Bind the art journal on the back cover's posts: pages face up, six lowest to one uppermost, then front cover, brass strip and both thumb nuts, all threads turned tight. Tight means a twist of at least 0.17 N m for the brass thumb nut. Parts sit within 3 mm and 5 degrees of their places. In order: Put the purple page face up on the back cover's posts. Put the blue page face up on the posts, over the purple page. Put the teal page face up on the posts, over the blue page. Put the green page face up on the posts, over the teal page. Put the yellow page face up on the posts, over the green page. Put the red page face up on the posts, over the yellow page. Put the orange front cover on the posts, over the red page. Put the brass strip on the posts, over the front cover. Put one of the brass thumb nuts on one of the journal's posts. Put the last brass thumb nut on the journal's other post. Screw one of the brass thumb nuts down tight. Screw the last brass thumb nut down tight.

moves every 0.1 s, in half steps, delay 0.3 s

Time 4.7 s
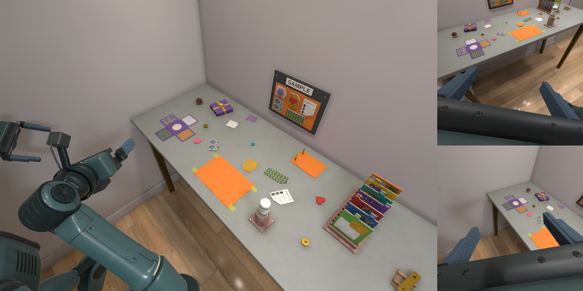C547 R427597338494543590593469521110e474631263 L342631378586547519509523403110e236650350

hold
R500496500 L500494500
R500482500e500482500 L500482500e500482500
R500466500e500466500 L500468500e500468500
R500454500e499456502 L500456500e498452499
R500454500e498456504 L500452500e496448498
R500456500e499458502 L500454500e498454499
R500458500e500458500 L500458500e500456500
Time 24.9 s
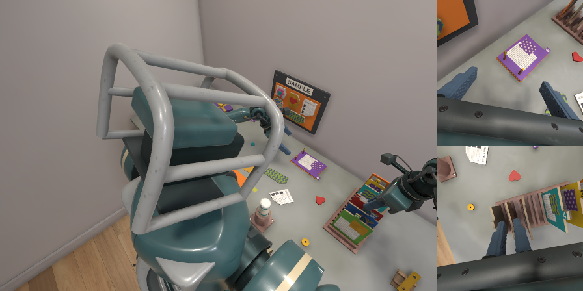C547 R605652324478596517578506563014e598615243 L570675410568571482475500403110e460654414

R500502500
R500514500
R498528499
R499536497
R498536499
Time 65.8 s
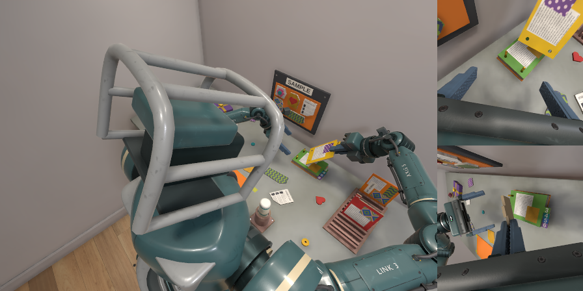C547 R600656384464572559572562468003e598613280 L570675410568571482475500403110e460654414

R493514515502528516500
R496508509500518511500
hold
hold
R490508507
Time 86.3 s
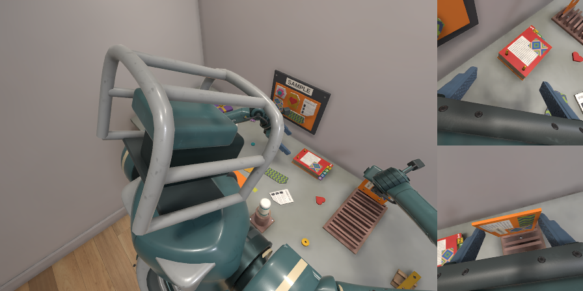C547 R633661351551574544561505421092e598601255 L570675410568571482475500403110e460654415

R472506518502522529500e499492530
R472506518502522529500
R474504519501522527500
R473508521502520529500
R475506522502520529500
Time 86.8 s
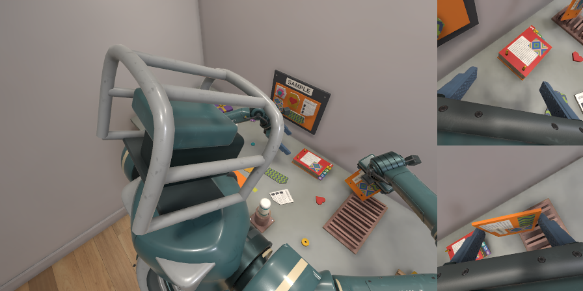C547 R626662356538585537541520411092e598599263 L570675410568571482475500403110e460654415

R476508520503522528500
R475508522503522528500
R477508522502522529500
R477510522502522529500
R479510523503522528500
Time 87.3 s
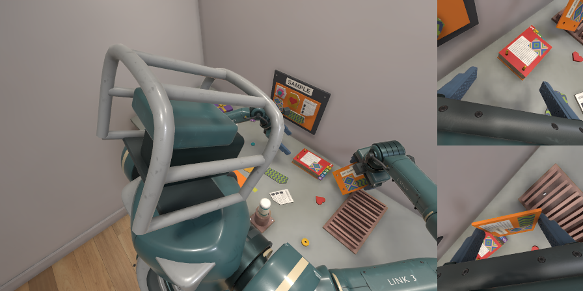C547 R618664361520593532516529406092e598601270 L570675410568571482475500403110e460654415

R479510523503520528500
R479510523502520529500
R480512524502522529500
R481512527503522528500
R481512527503520528500
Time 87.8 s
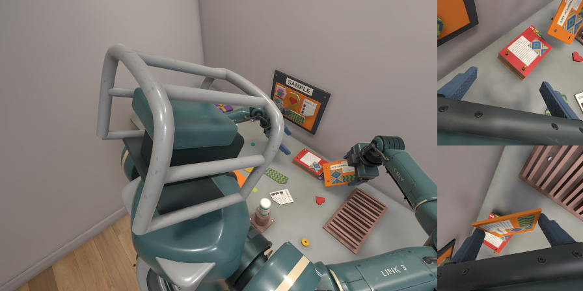C547 R612667367500595532487532406092e598605277 L570675410568571482475500403110e460654415

R482514525502522529500
R484514526502522529500
R484514526503522528500
R483514528503520528500
R487514529503520528500
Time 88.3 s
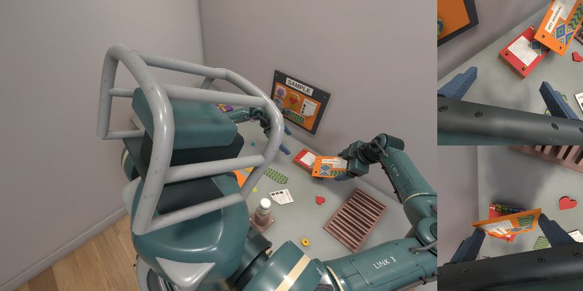C547 R607670374481592535460526412092e597611283 L570675410568571482475500403110e460654415

R488516527502522529500
R488516527502522529500
R487514529503522528500
R488514526502520525500
R493508516502512516500
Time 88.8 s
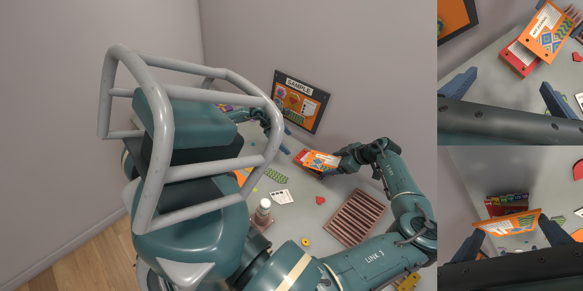C547 R603674382464583543437513423092e595619289 L570675410568571482475500403110e460654415

hold
hold
hold
R494506508500500500500
R486510516502500501500
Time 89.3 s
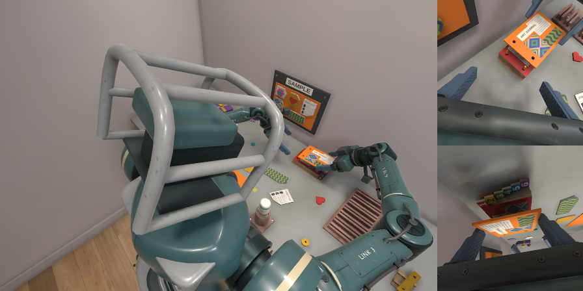C547 R600677387456575549426501433092e593624293 L570675410568571482475500403110e460654415

R484512517
R488510512502500501500
R493512506
R497512503
R500514500501500503500
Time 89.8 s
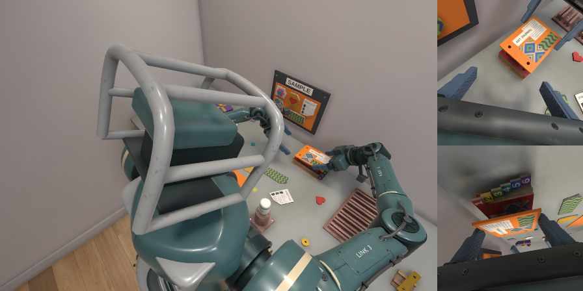C547 R597679390456575550426501433092e592625295 L570675410568571482475500403110e460654415

R500516500
R500518500502502501500
R500516500504502502500
R501510498
hold
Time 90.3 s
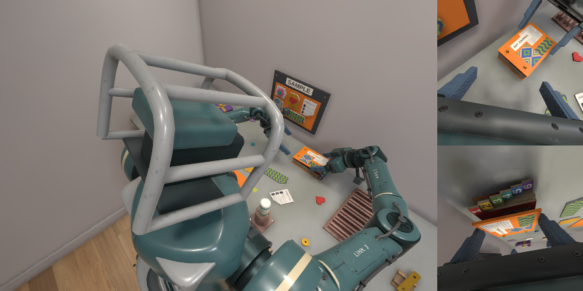C547 R597683391455573551426501433092e591628296 L570675410568571482475500403110e460654415

hold
R493502492 L491500491
R484502486 L484500482500498500500
R478500481 L479500478
R476502480 L479500478500498500500
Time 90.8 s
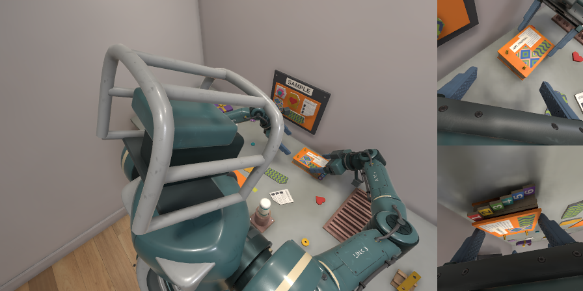C547 R597685391454572552425501433092e591630295 L570675409568571482475500403110e460654415

R478502481 L479500478500498500500
R478502481 L480500480500498500500
R478502481 L481500478500498500500
R478500481 L481500478500498500500
R486500487 L488500488
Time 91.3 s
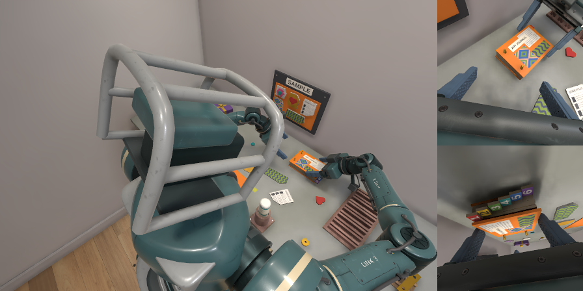C547 R591685386455572553425501434092e595629287 L564675403569571484477500403110e455656415

hold
L500502500
hold
R500502500498498499518
hold
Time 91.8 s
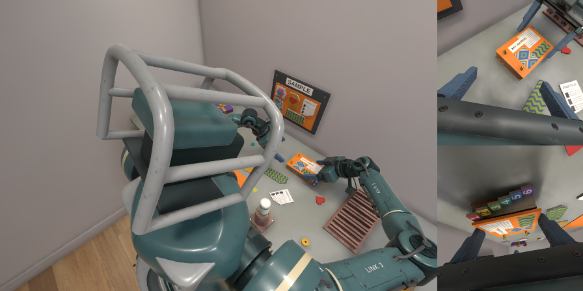C547 R588685383455572552425501434092e596628283 L561675400569571484478500403110e451656415

hold
hold
hold
hold
R508478488
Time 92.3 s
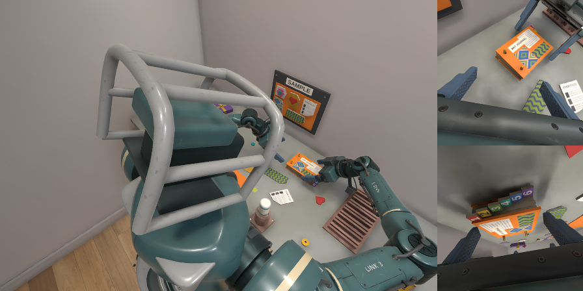C547 R588685383454573551426501433110e596628283 L561675400569571484478500403110e451656415

R517460472500500500495
R528458453502502501500
R531468437500504500500
R535478423500504500500
R534486414500504500500
R537490409499506502500e501482415
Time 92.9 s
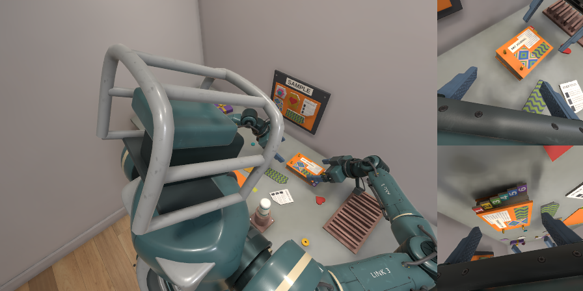C547 R591678377455572552425501433105e598624277 L561675400569571484478500403110e451656415

R537492409499506502500e497486420
R537496409500504500500
R538498410498504499500
R539500408498506499500
R537500407500506500500
